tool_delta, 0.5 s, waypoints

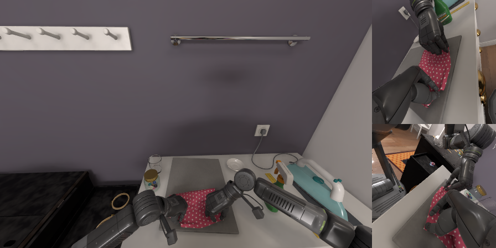R 119 582 286, -1 100 0, -98 -1 -20, 14, tips 15 17 125, 17 48 124, 6 44 74, -10 41 66, -22 39 59. L -28 582 284, 2 100 1, -75 2 -67, 0, tips 15 -38 125, 17 -52 126, 7 -43 74, -10 -40 66, -21 -39 60. Base. Camera 821, 0 44 90, 100 0 0

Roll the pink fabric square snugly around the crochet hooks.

R498499484499500500486t501523495i502489495m500500497r500500497l501500497 L496499481t500486496i501510497m500500498r500500498l500500498 B500500500
